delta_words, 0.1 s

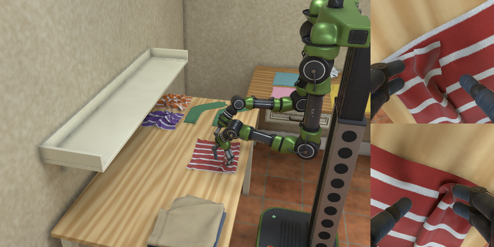R 202 1135 1728, 0 100 1, 96 0 30, 48, tips 0 -33 145, 12 32 147, -12 32 146. L 170 1135 1519, 0 100 0, -70 0 71, 65, tips 0 42 146, 12 -40 147, -12 -41 147. Base. Camera 1182, -1 51 86, 100 2 0

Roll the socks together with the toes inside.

R right 9 up 30 away 18 ccw 3 tipleft 2 open 1t500500500i500500500m500500500 L right 4 up 30 near 5 tipaway 1 cw 2 tipleft 2 open 1t500500500i500500500m500500500 B500500500
